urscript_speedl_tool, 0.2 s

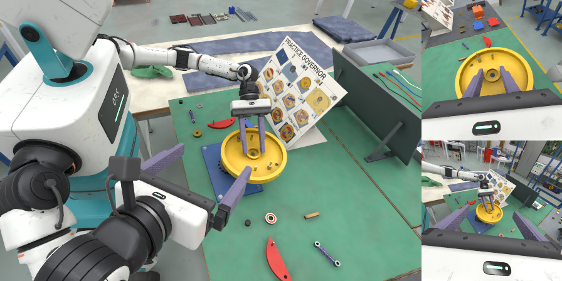R -1 348 242, 44 42 79, 89 -8 -45, 128. L 143 602 470, 7 60 -79, -100 0 -9, 48. Base. Camera 735, 0 76 65, 100 0 0

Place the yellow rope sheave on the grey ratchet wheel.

speedl(in_tool([0.000, 0.000, 0.000, 0.00, 0.00, 0.00]), a=5) # right
rq_move(0) # right
speedl(in_tool([-0.033, 0.144, -0.021, -0.55, 0.01, 0.42]), a=5) # left
rq_move(179) # left
set_base([0.000, 0.000, 0.00])
